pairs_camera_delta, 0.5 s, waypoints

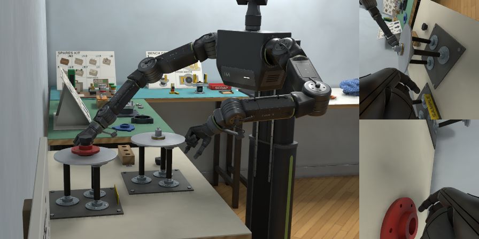R -430 144 2187, -58 76 29, -22 20 -95, 40, tips 13 3 105, 13 75 105, 5 37 62, -8 34 56, -18 33 50. L 39 110 1680, -53 84 -8, 45 20 -87, 36, tips 12 -6 104, 13 -72 105, 5 -37 62, -8 -34 56, -18 -33 50. Base. Camera 649, 2 -98 -21

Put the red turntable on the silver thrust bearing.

R: position x=+0 y=+11 z=+4 rotation rx=+0.0 ry=+0.0 rz=+0.1 grip=-9 thumb thumb_x=+0 thumb_y=+5 thumb_z=+0 index index_x=+0 index_y=-8 index_z=+0 middle middle_x=+0 middle_y=+0 middle_z=-1 ring ring_x=+0 ring_y=+0 ring_z=+0 little little_x=+0 little_y=+0 little_z=-1 | L: position x=+0 y=+0 z=+0 grip=-2 thumb thumb_x=+0 thumb_y=+0 thumb_z=+0 index index_x=+0 index_y=+0 index_z=+0 middle middle_x=+0 middle_y=+0 middle_z=+0 ring ring_x=+0 ring_y=+0 ring_z=-1 little little_x=+0 little_y=+0 little_z=+0 | base forward=+0 left=+0 turn_left=+0.0
